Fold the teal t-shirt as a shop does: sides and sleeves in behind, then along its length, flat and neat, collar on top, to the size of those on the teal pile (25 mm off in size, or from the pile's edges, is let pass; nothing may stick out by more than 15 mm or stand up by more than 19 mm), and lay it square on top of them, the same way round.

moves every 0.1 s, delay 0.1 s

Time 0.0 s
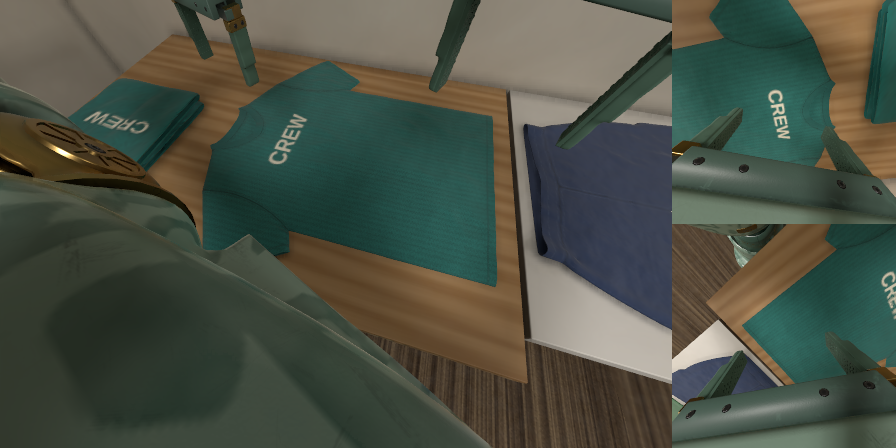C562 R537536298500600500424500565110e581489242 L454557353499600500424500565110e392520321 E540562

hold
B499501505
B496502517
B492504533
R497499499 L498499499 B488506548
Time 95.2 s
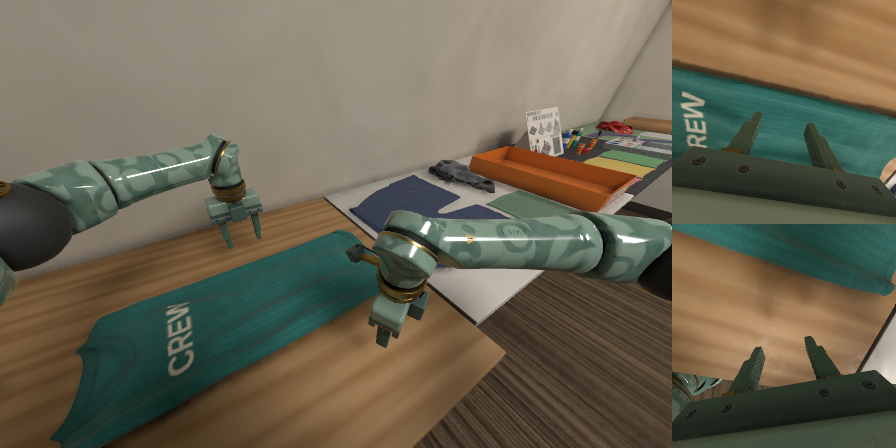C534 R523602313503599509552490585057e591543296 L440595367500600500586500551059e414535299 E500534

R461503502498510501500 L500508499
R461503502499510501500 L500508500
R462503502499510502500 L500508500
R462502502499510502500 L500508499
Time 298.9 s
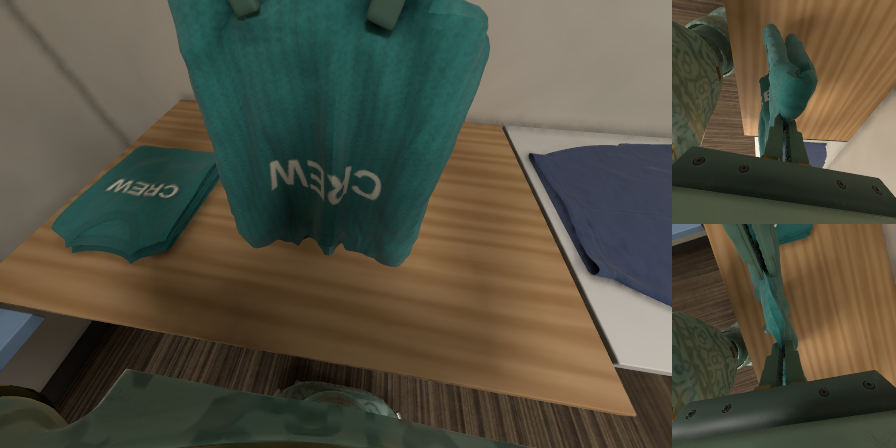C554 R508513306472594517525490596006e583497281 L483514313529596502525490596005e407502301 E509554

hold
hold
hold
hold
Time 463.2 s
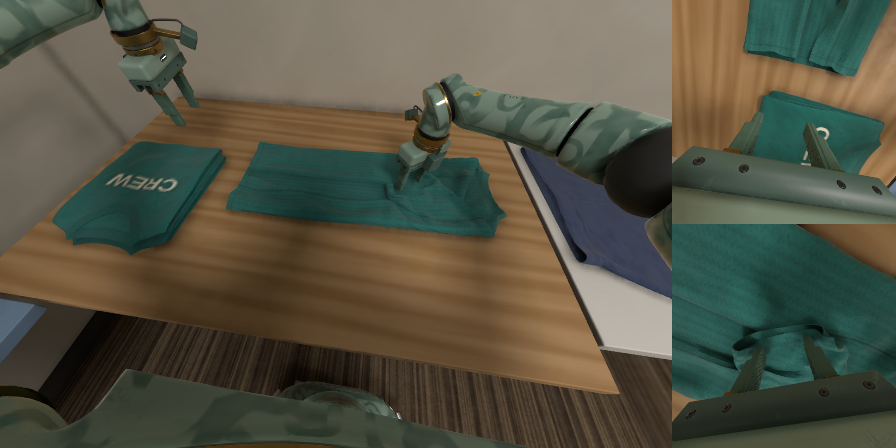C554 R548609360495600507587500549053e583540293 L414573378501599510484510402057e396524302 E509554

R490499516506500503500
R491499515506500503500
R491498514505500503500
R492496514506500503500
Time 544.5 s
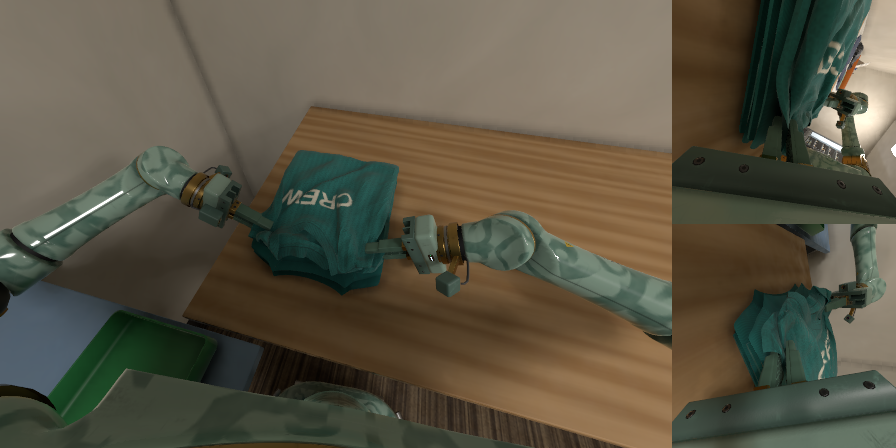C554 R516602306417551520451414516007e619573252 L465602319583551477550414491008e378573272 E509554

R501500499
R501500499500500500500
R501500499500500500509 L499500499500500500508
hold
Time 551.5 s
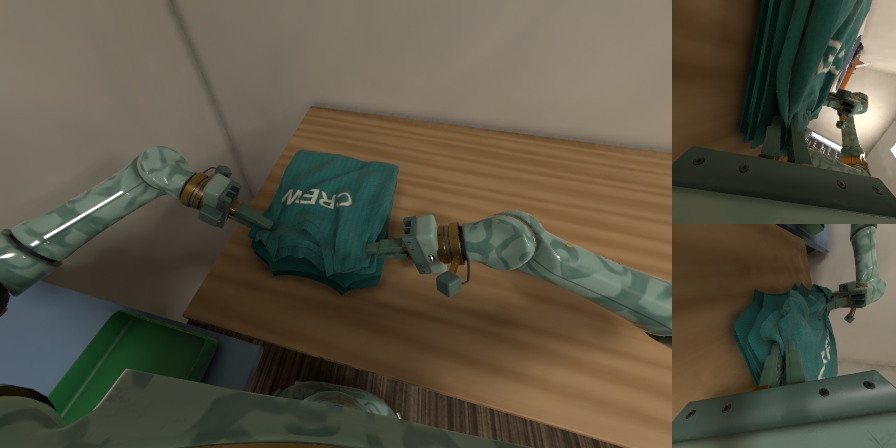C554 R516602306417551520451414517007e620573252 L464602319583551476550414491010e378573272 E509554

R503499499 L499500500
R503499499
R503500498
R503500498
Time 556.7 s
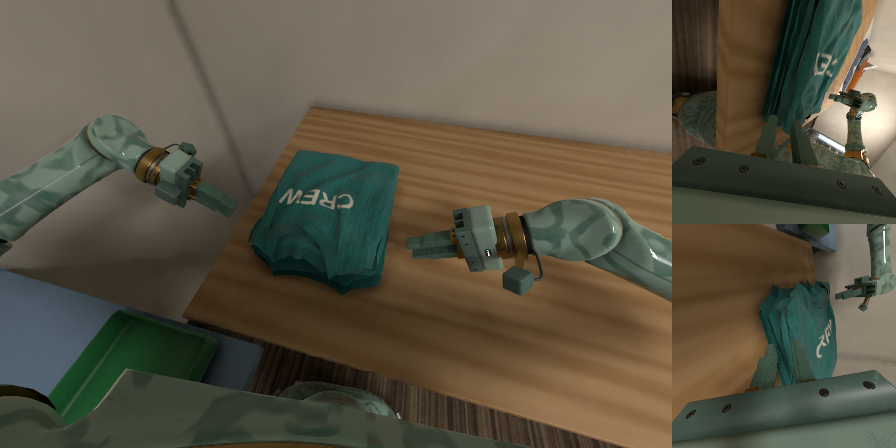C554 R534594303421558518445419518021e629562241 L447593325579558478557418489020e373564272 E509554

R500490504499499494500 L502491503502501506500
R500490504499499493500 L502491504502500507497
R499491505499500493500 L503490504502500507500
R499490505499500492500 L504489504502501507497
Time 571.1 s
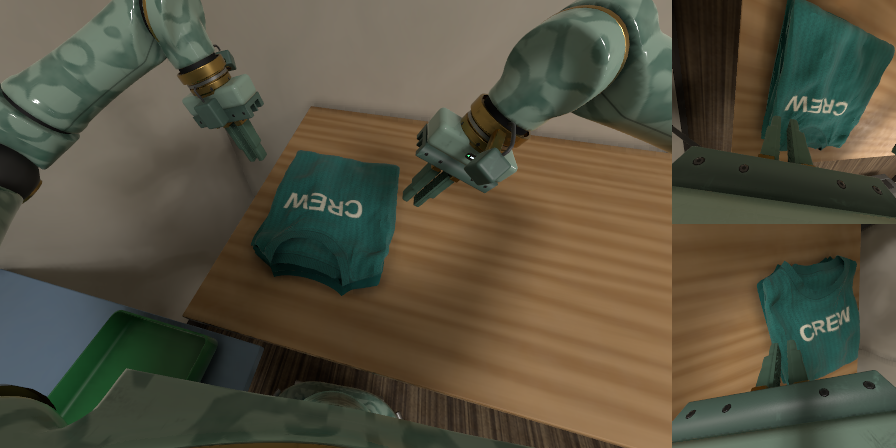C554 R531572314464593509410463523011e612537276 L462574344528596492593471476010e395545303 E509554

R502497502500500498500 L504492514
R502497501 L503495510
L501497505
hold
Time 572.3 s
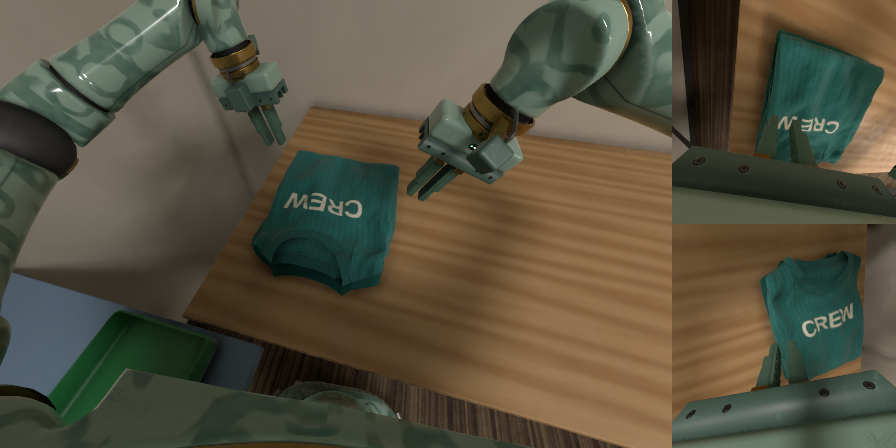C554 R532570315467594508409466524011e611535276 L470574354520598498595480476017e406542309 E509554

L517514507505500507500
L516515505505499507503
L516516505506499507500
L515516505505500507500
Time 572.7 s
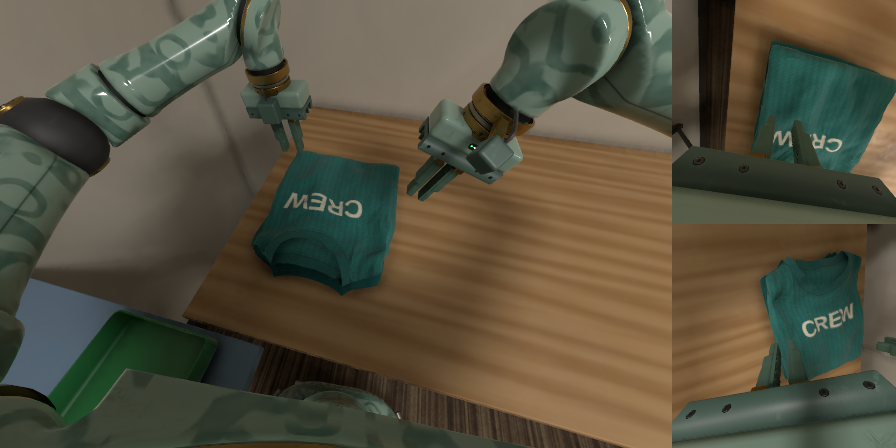C554 R532570315467594508409466524011e611535276 L477581357510599505596492475023e414543312 E509554

L515516503504500506500
L515517502
L514518501501500501500
L512518500e510505502
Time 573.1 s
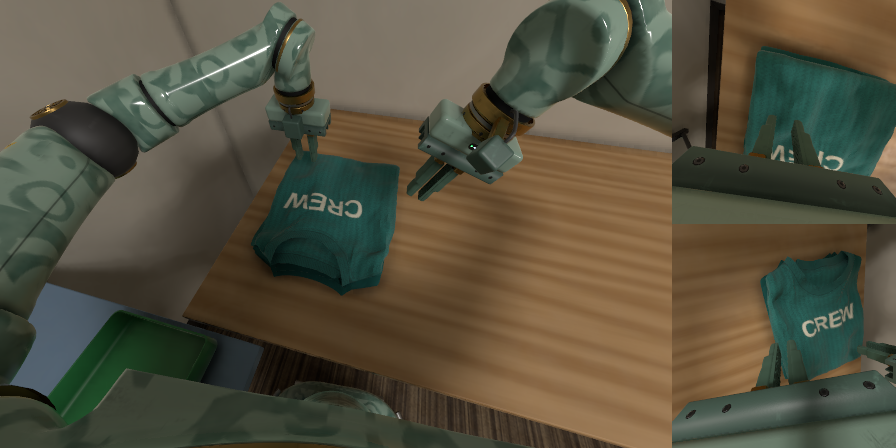C554 R532570315467594508409466524011e611534276 L484588359503599510597500475023e421545314 E509554

L509513500
L506508500
L503504499
L501501499
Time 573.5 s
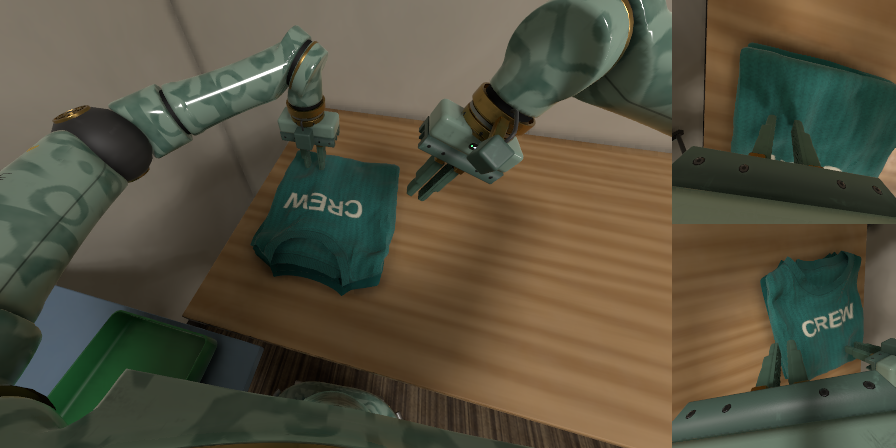C554 R532570315467594508409466524011e611534276 L487594359503600510597500475023e425547315 E509554

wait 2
L500500499
L500502500
L500503500
L499504499
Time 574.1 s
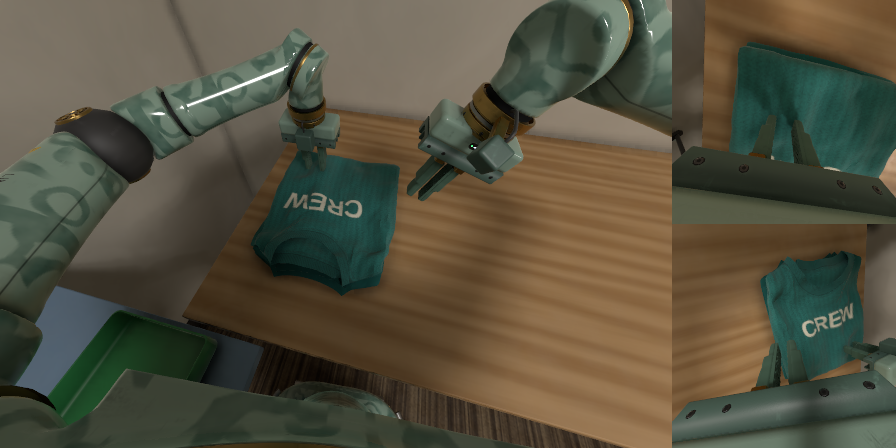C554 R532570315467594508409466524011e611534276 L487594359503599510597500475023e425548315 E509554

L499505499
L500505499
L500505500
L500505500
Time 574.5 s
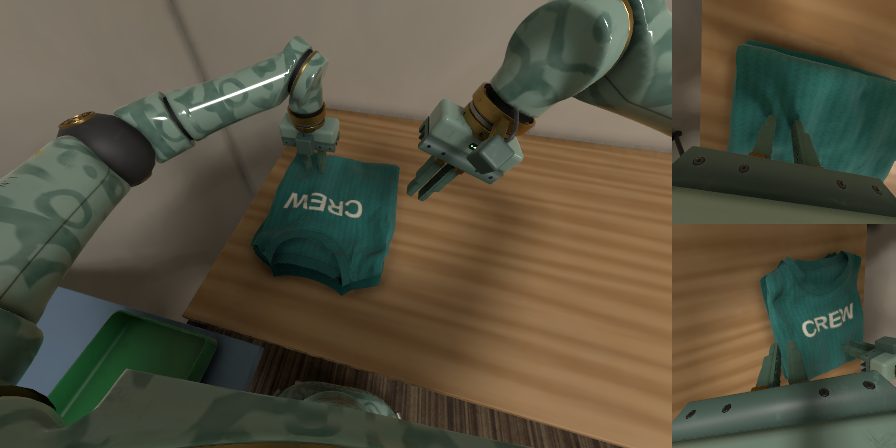C554 R532570315467594508409466524011e611534276 L487596358503599510597500475023e425549314 E509554

L500505500
L500505499
L500505499
L500506499
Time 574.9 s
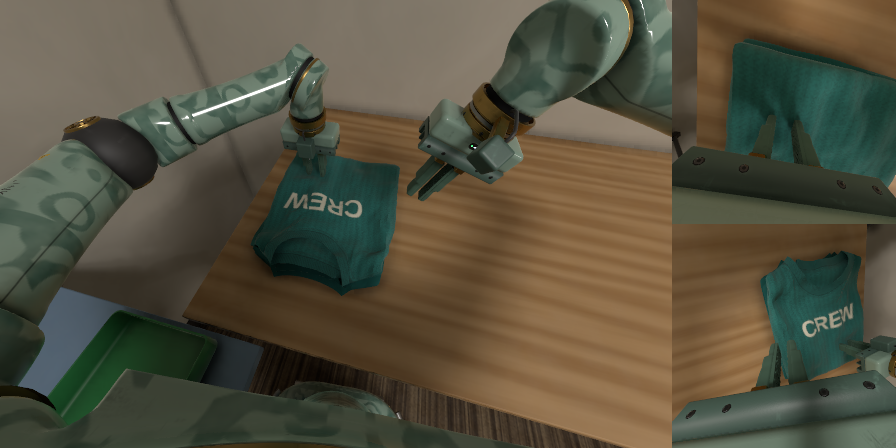C554 R532570315467594508409466524011e611534276 L487599359503599510597500475023e425550314 E509554

L500506499
L500505500
L500505500
L500505499
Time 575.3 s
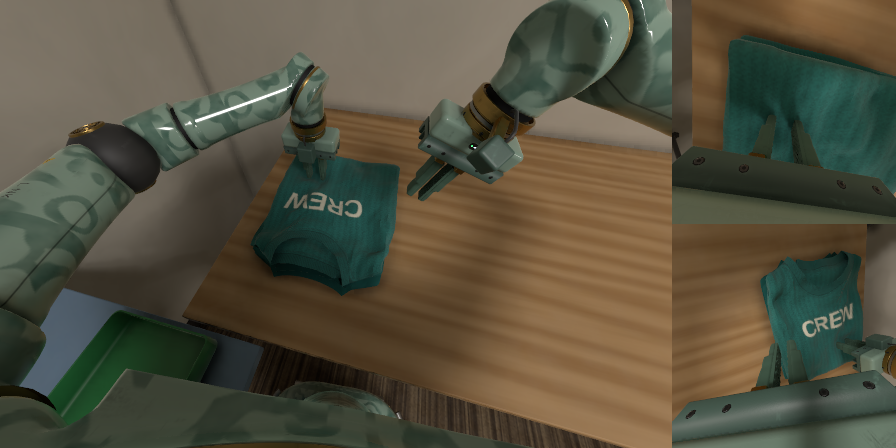C554 R532570315467594508409466524011e611534276 L487601358503599510597500475023e425552314 E509554

L500505499
L499506499
L499506499
L500506500
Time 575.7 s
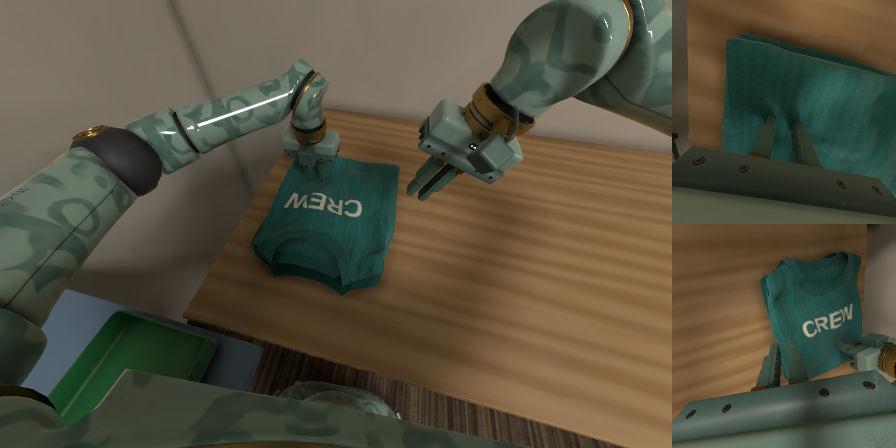C554 R532570315467594508409466524011e611534276 L487604358503599510597500475023e425553314 E509554

L500507500
L500508500
L500498500
hold
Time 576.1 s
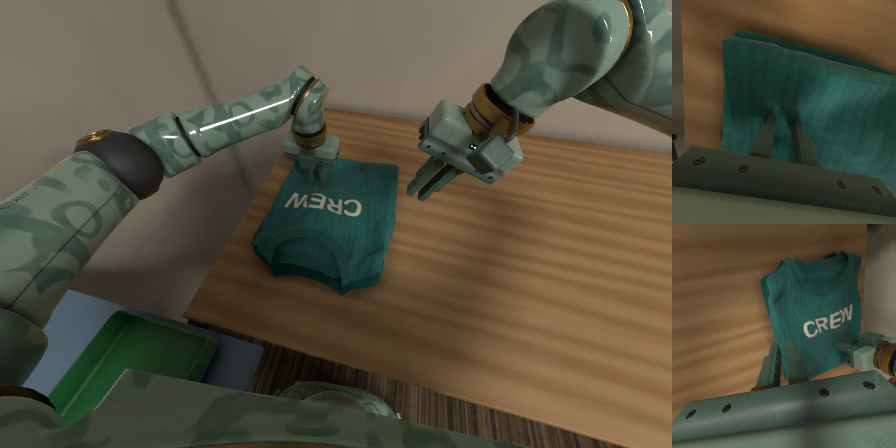C554 R532570315467594508409466524011e611535276 L487606359503599510597500475023e425554313 E509554

hold
hold
hold
hold
L499495499
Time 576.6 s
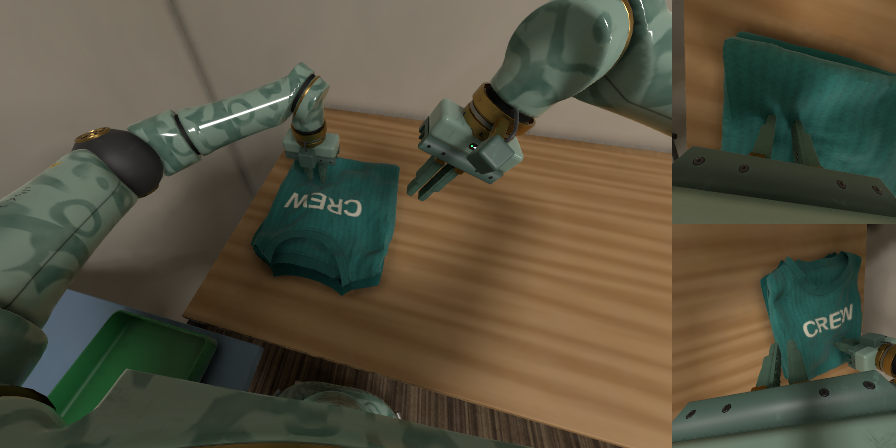C554 R532570315467594508409466524011e611534276 L487605358503599510597500475023e425553314 E509554

L499490499
L499483500
L499478500500500501500
L499475500500500500500
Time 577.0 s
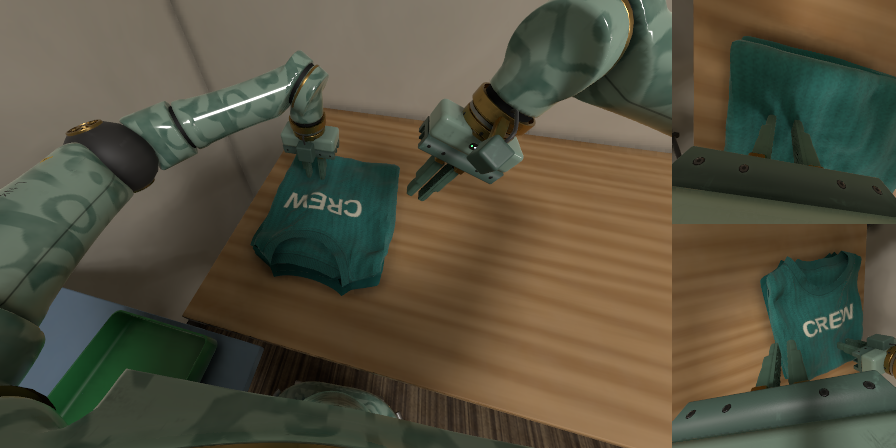C554 R532570315467594508409466524011e611534276 L487599358503599510597500475023e425551314 E509554

L498475499499500499500
L496476499498500497500
L494476498496500495500
L491477497496501494500
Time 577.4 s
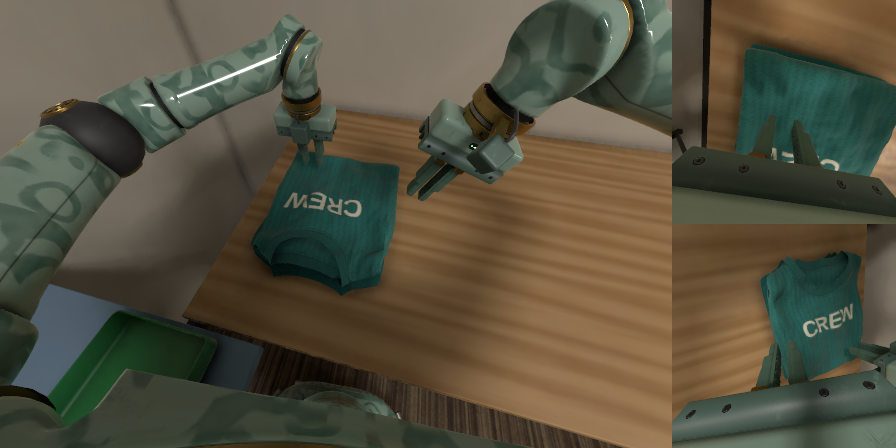C554 R532570315467594508409466524011e611534276 L486589358505600508597497475023e423545315 E509554

L488477497496501493500
L484478497496500493500
L481480497495500494500
L479481497495501494500
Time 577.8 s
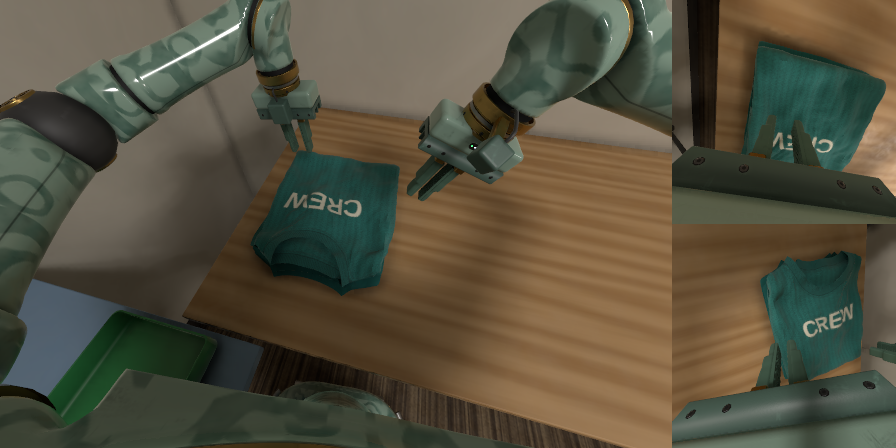C554 R532570315467594508409466524011e611534276 L480580358515599502596486475023e417542313 E509554

L476481497496501494500
L475483497496500494500
L477487496496500495500
L481490497497500496500
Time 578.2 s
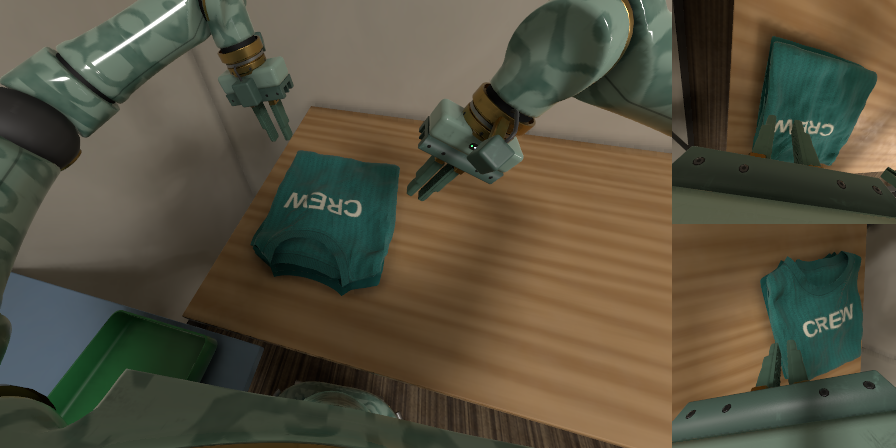C554 R532570315467594508409466524011e611535276 L470572356524597495594476475023e409539310 E509554

L487493498498500497500
L493497499
L498499499
hold
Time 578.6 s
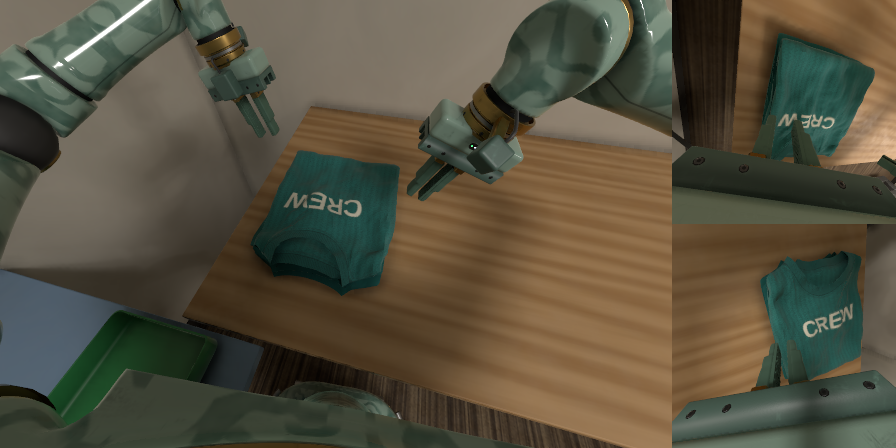C554 R532570315467594508409466524011e611534276 L465570356527596493593472476023e404539308 E509554

hold
R499501503500500499500 L502501501501500500503
R499503508501500498505 L504503502502500501506
R498506514501500497500 L506506504502500502500
R497508518502501496507 L508508506503500502504
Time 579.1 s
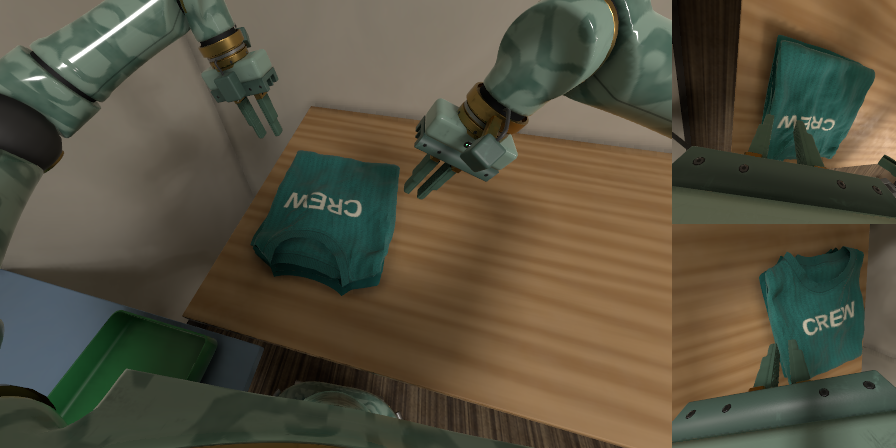C554 R532571318469595509408468523016e610534277 L466571357526596494593473476029e404539309 E509554

R496510522502501495500 L509510509504500503500
R496511525502500495505 L511511509504500503505
R496511527502500495500 L512512509504500503500
R496511527503501494505 L512512509504499503504
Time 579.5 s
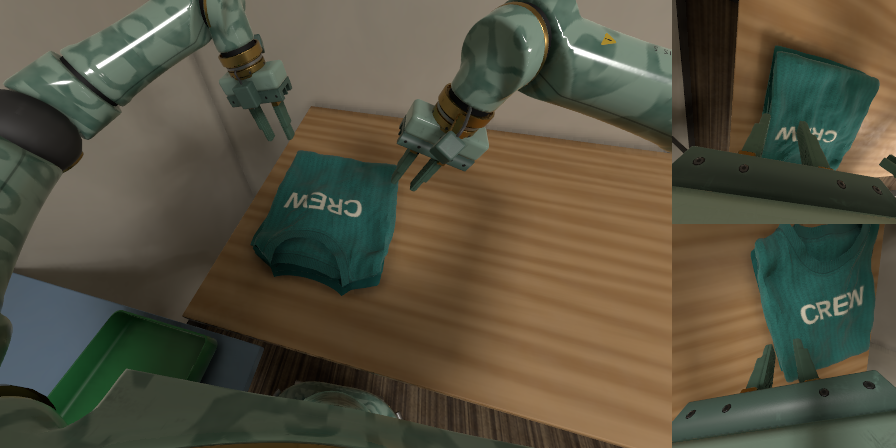C554 R531576328476596511406474523026e604533282 L471576360522597499594478474038e409540310 E509554

R495511526503501494500 L511511510505499503500
R495511526503501495505 L512511509505500503504
R496512526502501495500 L512511509505500503500e514508504
R496512527502500494505 L512511509504499503505
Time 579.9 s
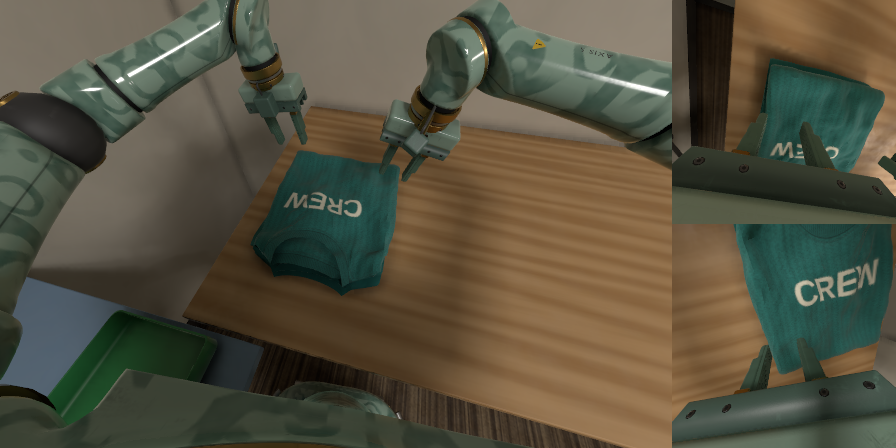C554 R529581339484598514405481524036e596533288 L476581365518598506595484473046e414542312 E509554

R496511527503500494500 L511511510504499503500
R496511527503501494505 L511512510505500503504
R496511526503501495500 L512511509505500503500
R495511526503500495504 L511511509504499503503
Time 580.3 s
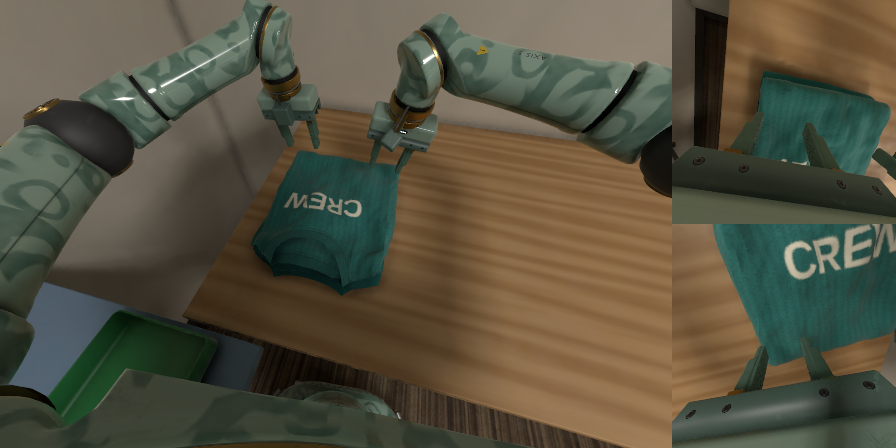C554 R527586351493598517404489524046e585533292 L481587369513598512596490473055e420545314 E509554

R496510524503500495500 L511510508504499503500
R497508520502501495500 L509508507504500502500
R497506515 L507505505503500501500
R497504510501500498500 L505504503502500501500
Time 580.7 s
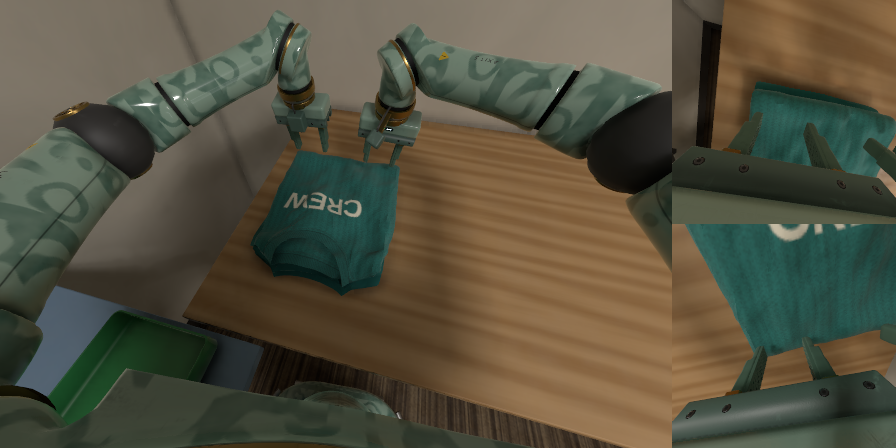C554 R526591361500598519403495524050e574534296 L485591372510598517596495473058e426546315 E509554

R499502505
L501500500501500500503
R500499499501500500500
R500499499 L500499499500500500500
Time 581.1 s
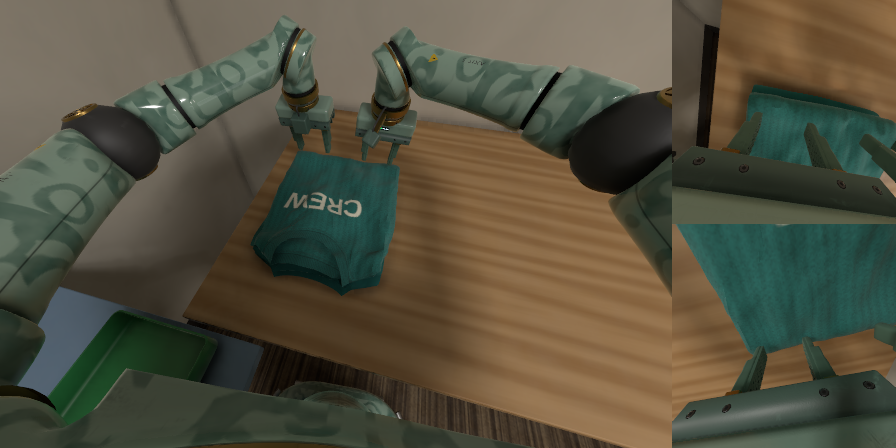C554 R526592363501598520403496524050e570534296 L486592373509598519596496474061e428547315 E509554

hold
hold
R500514499 L500514500
R500528499 L499528500500499500500
R500530500 L499531500
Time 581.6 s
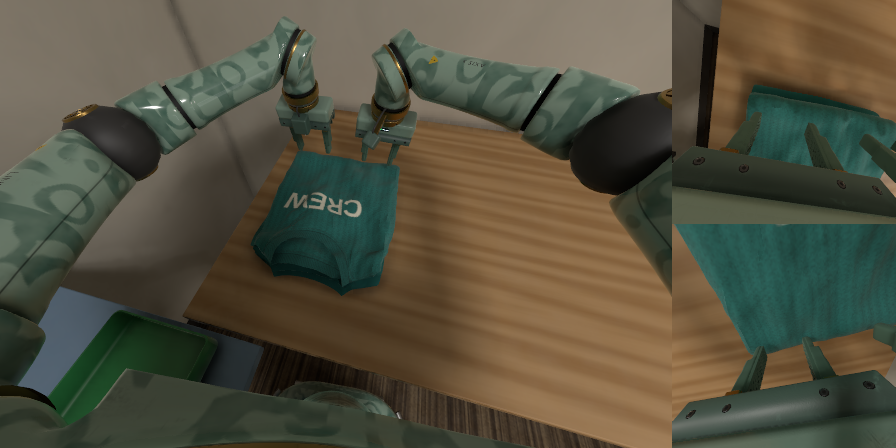C554 R526594363501598520403496524050e571536297 L486594373509598519596496473061e428548315 E509554

R500521500 L500522500500500500500
R499511499 L500512499500500500497
R499504499500500500503
R500492500500500500503e501500500 L500491500
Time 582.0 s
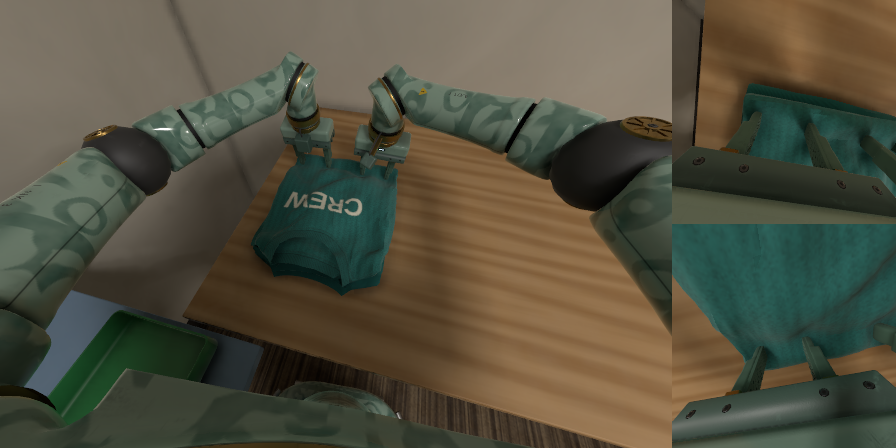C554 R526603363501598520403496524050e570541297 L486604373509598518597496474058e428553314 E509554

R500481499 L500479499
R500475495500500500497 L499473494
R499475489500500500496 L497474489500500500504
R498480481497500501500 L494481482497500501500
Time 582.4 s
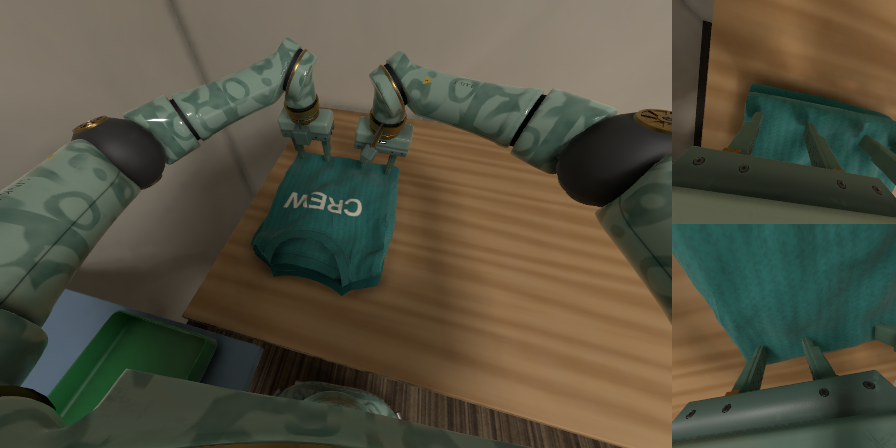C554 R525597362501598520403496524050e571538296 L486597372509598518597496474058e427549314 E509554

R497488475494500501500 L493488476493500502503
R497498471492500502500 L492498472492500502500
R496506470492500502500 L491506471492501502500
R497516478495501501497 L493517479
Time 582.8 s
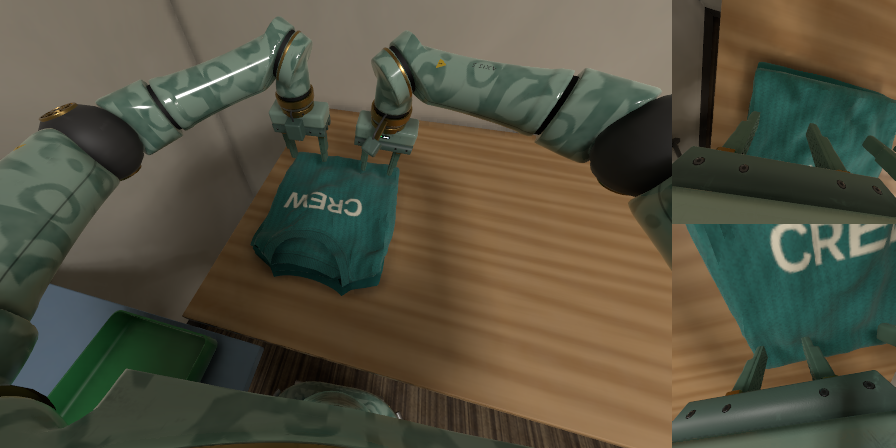C554 R524592353499599514403496524049e576534295 L483592363507599511597496475065e422546314 E509554

R498523488 L497524488
R500524496499500500500 L499525496
R500519499 L500520499e501516497
R500512499 L500513499
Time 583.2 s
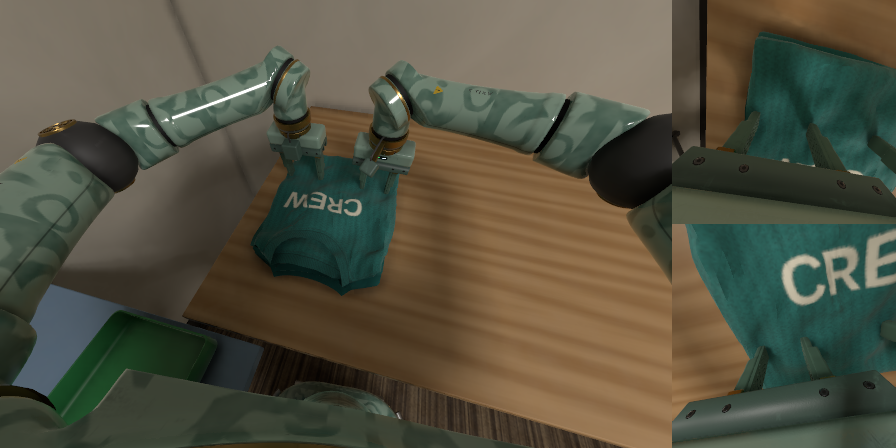C554 R523600347499600509403496525046e578539295 L481601357506600507597496474065e418551312 E509554

L500505499
R500493499 L500491500
R500482499 L500479499
R499475495 L499473494
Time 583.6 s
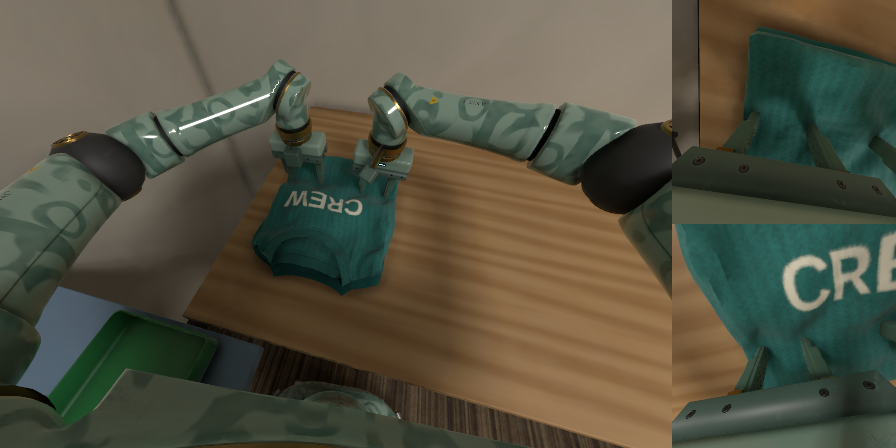C554 R523602347498600509403496525046e578540295 L481603357506600507597496474065e419553312 E509554

R498475489500500500505 L498474488500500500503
R497480483 L497481481
R496487476500500500505e510496497 L495488475499500500506
R494497471 L494498470
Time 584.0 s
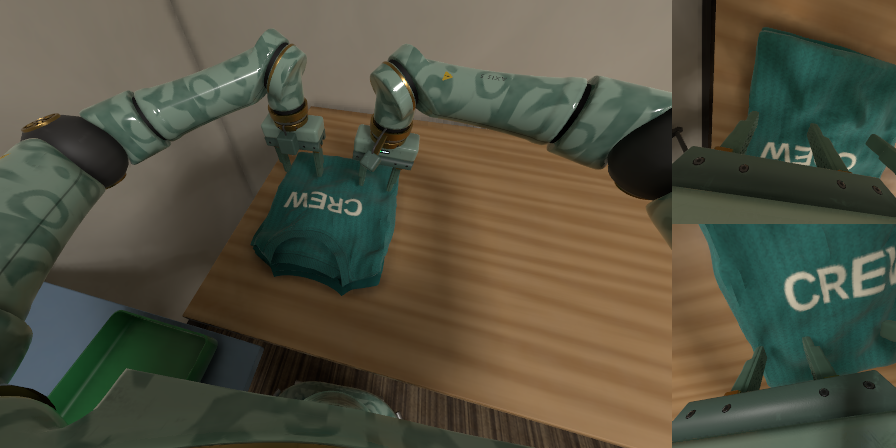C554 R522593343498600509403496525051e580534294 L480593353506600507597496474068e416548312 E509554

R494507471 L494506469
R496516479 L496517477
R498523489 L498524488
R499524496 L499525495
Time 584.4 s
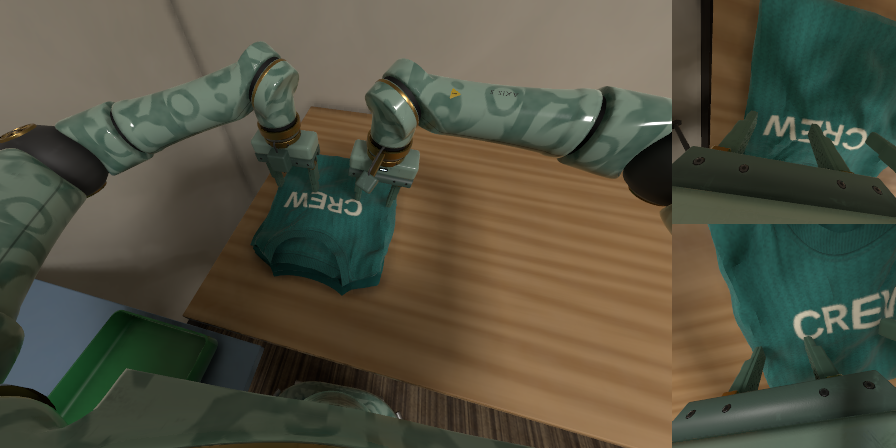C554 R520595332498600509403496525055e584536293 L478595342506600507597496474071e409551310 E509554

R499519498 L500521499
R499512499 L500513499
hold
R500493500 L500491500
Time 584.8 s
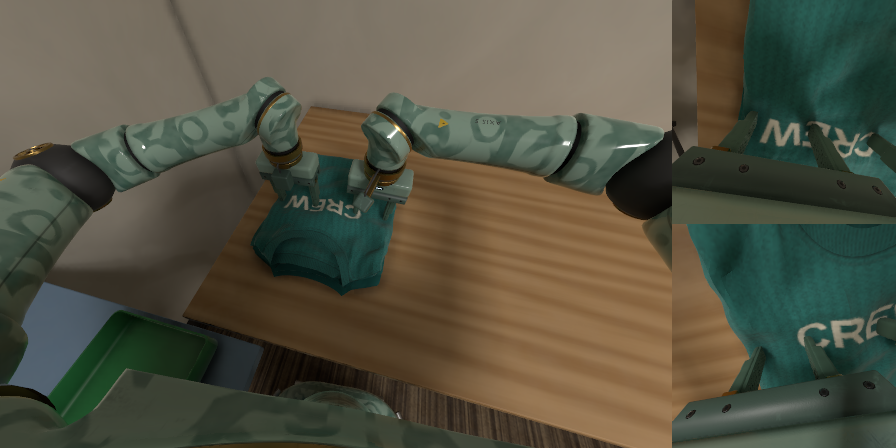C554 R520603331498600509403496525055e584541293 L478604340506600506597496474071e409556308 E509554

R500481499 L500480499
R500475495 L499474495
R498475489 L498474489500500500497
R496480483 L496480483
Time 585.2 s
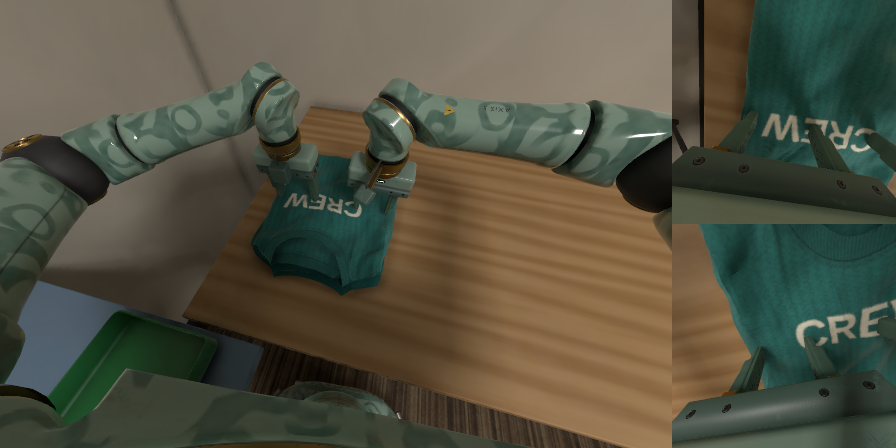C554 R520597330498600509403496525055e584537293 L478597340506600506597496474071e408552309 E509554

R495488477500500500503e503497499 L495488477500500500495
R494497473 L494498472
R494507472 L494507472
R496516479 L496517480
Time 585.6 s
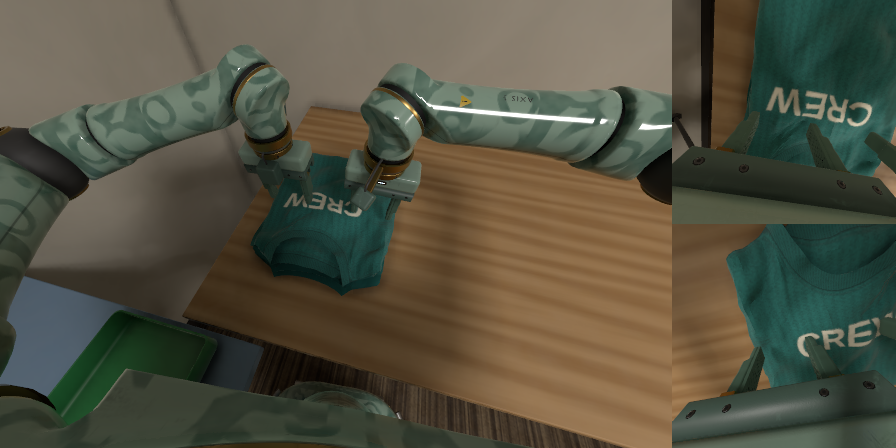C554 R517592321498600509403496525058e586535292 L476592331506600507597496474066e404550307 E509554

R498523489 L498523490
R499524496 L499525496
R499520499 L500521498
R499512500 L500513499
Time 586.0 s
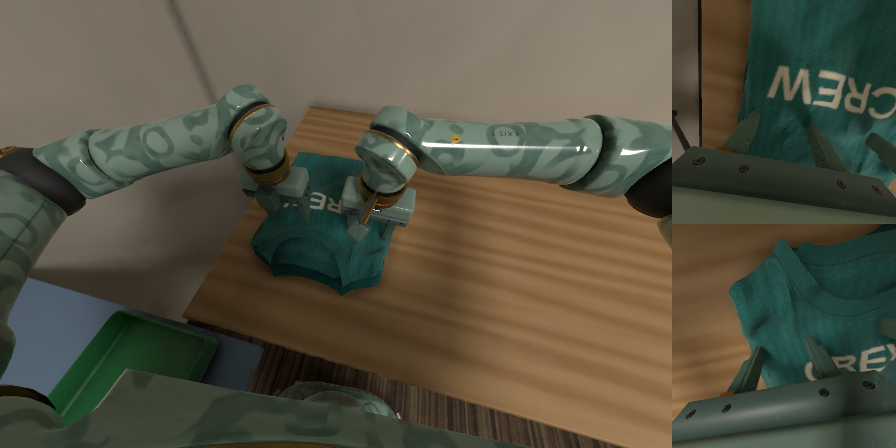C554 R516600315498600509403496525058e586540292 L475601325506600506596496474066e401555305 E509554

R500504499500500500497 L500504500e501506499
R501492499 L500491500
R500481499 L500480498
R498475495 L498474494
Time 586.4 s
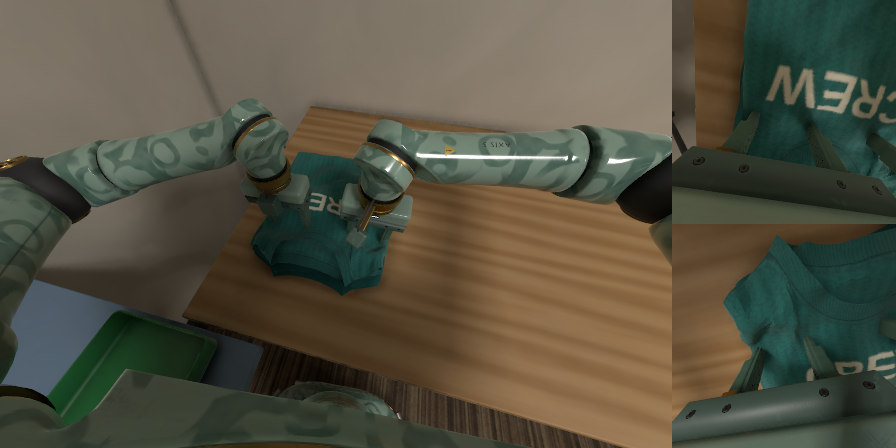C554 R516602315498600509403496525055e586541292 L475602325506600506597496474066e401557304 E509554

R497475489 L496475489500500501492
R495481482 L494481481
R493489477500500500503e497498501 L492488475500500500492
R491498472 L489498470
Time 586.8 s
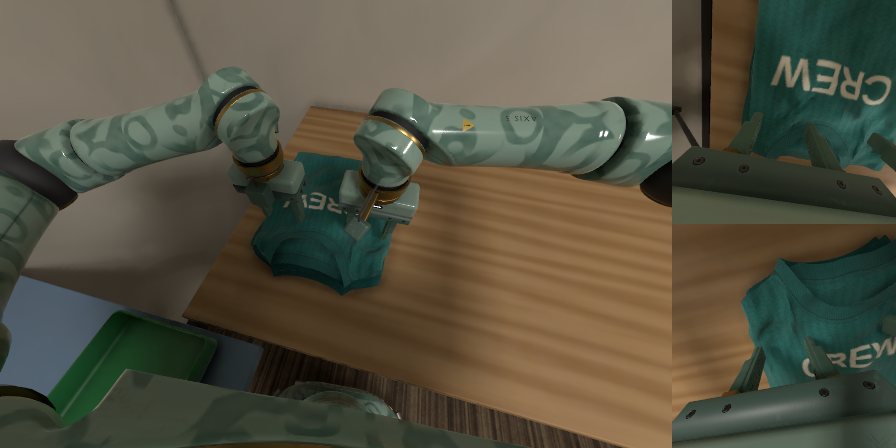C554 R515593311498600509403496525055e586535292 L473593320505600506597496474058e400551305 E509554

R491506471 L489507469500500500492
R494516479 L493516478
R496523488 L497523488500500500492
R498523495 L499525495
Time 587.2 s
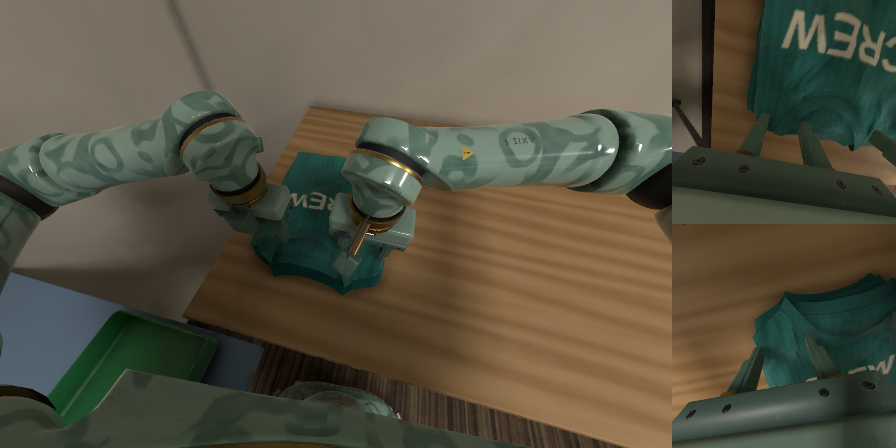C554 R511595301498600509403496525058e584538293 L469595309506600507597496474041e395554301 E509554

R500519499 L499521499
R501512500500500500497 L500513500500499500497
R500504500500500500496
R500492500 L500491499
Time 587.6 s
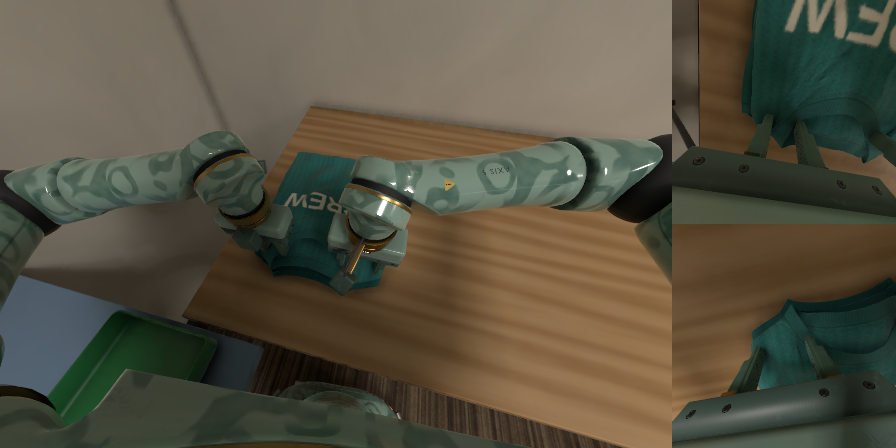C554 R511603299499600509403496525055e583543293 L469604308506600507597496475031e394558299 E509554

R500481499500500500503 L499479499
R500472499e502486500 L500470499
R500470499 L500469500
R500480500 L500480500
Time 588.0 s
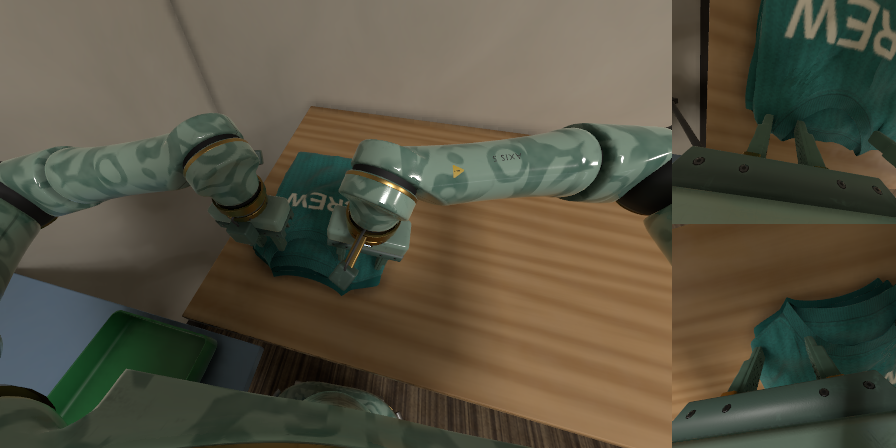C554 R511596299498600509403496525057e583539293 L469596308506600507597496475030e394554301 E509554

R500493500
hold
L500500499
R501499499 L500499499
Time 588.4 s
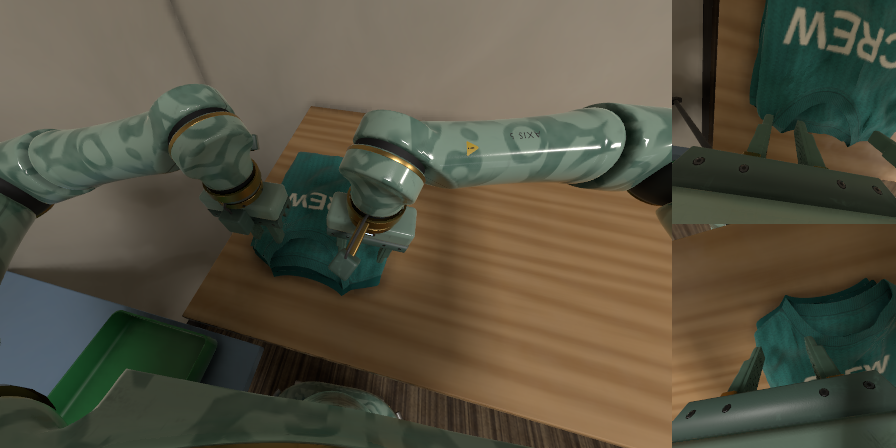C554 R511591299498600509403496525057e584536293 L469591308506600507597496475030e395552301 E509554

R503497501500500501500 L500497503499501500500
R505494503500500502500 L499495508499501499500
R509491506500500503500 L498492513499500498500
R512487508500499504500 L497490517498500497500
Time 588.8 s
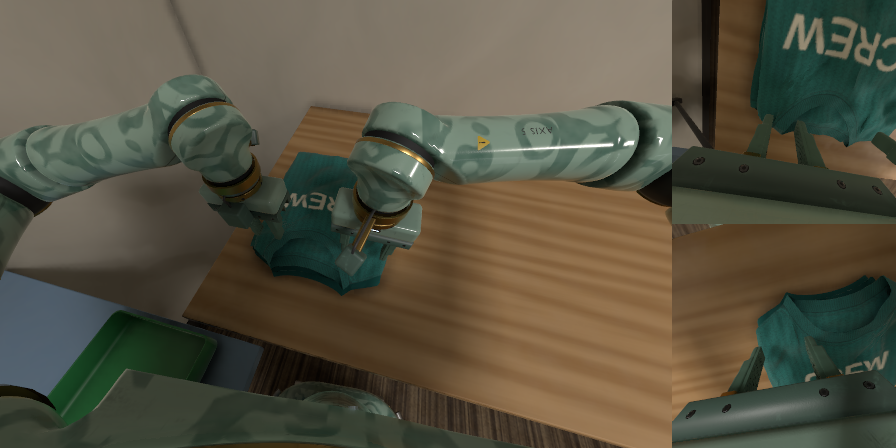C554 R512590300497600509403494525057e585535292 L468590310507600506596495474030e394551301 E509554

R514485509500499505500 L497487521498500496500
R515484510500500506500 L497486523498500496500
R516483511500500506500 L496486523498500496500
R516483511499500506500 L496487523498500496500
